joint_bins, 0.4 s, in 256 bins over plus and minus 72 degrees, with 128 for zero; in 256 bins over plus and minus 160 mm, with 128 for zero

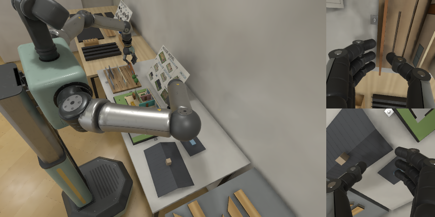R joints 106 50 -118 117 -71 2 113, 462 -260 161, 0 0 -100, 75 66 0, 49, tips 0 -34 145, 23 32 146, 0 33 147, -23 33 147. L joints 94 50 -121 59 -62 16 94, 612 513 100, 8 -1 -100, -99 15 -8, 18, tips 0 19 145, 23 -17 147, 0 -17 147, -23 -16 147. Torso joints 810. Base. Camera 45 -717 995, 42 54 -73, 83 -55 7

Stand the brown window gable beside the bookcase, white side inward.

128 128 128 128 128 128 128 99 128 128 128 128 128 128 128 128 128 128 128 128 125 127 128 126 130 128 128 5 128 124 128 128 133 128 128 134 128 128 134 128 128 128 128 128
